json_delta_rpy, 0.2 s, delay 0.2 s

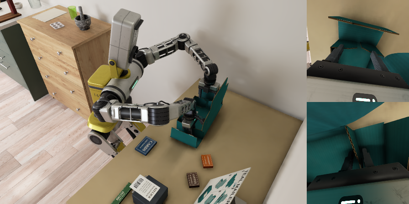R 442 -16 24, 15 -3 -99, -20 -98 0, 29. L 475 228 85, 1 0 -100, 97 -22 1, 82. Base. Camera 568 -917 1082, -27 69 -68, 94 33 -3

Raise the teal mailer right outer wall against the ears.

{"right": {"position": {"x": -5.2, "y": 1.9, "z": 40.6}, "rotation": {"roll": 0.4, "pitch": 1.0, "yaw": -0.5}}}
